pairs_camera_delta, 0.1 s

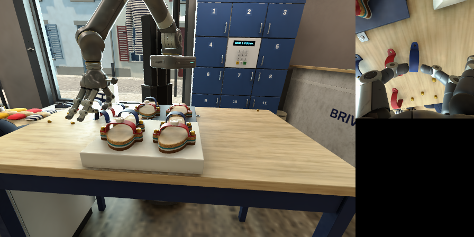R -341 -32 722, -3 93 36, -35 33 -88, 26, tips 0 -26 158, 30 125 157, 0 23 160, -30 122 159. Base. Camera 284, 3 -93 -36

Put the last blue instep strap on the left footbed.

position x=+0 y=+0 z=+0 rotation rx=-0.1 ry=-0.1 rz=+0.0 grip=-2 thumb thumb_x=+0 thumb_y=+2 thumb_z=+0 index index_x=+0 index_y=+0 index_z=-1 middle middle_x=+0 middle_y=-2 middle_z=+0 ring ring_x=+0 ring_y=+3 ring_z=-2 | base forward=+0 left=+0 turn_left=+0.0
